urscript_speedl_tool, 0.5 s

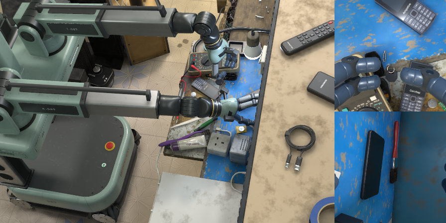R 118 1526 957, 92 37 10, 37 -93 5, 126, tips 0 -74 145, 12 74 147, -12 74 147. L 20 1519 1126, 26 96 -8, -54 8 -84, 21, tips 0 20 130, 12 -18 131, -12 -18 131. Camera 1614, -11 84 54, 99 13 0

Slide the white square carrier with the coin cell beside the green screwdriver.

speedl(in_tool([0.031, -0.008, -0.018, 0.01, 0.16, -0.06]), a=5) # right
rq_move(0) # right
set_thumb([0.000, -0.003, 0.000]) # right
set_index([0.000, 0.000, 0.000]) # right
set_middle([0.000, 0.000, 0.000]) # right
speedl(in_tool([0.000, 0.000, 0.000, 0.00, 0.00, 0.00]), a=5) # left
rq_move(211) # left
set_thumb([0.000, 0.000, 0.000]) # left
set_index([0.000, 0.000, 0.000]) # left
set_middle([0.000, 0.000, 0.000]) # left
